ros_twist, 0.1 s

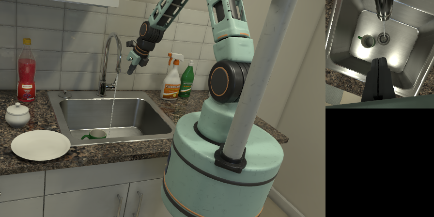R 491 -306 1125, 34 -9 -94, -25 -97 0, 0. Camera 8 900 1585, 22 -89 -41, -93 -32 19

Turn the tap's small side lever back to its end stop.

twist: {linear: {x: 0.017, y: -0.227, z: -0.076}, angular: {x: -0.06, y: -0.19, z: -0.14}}
gripper: {position: 0.000}
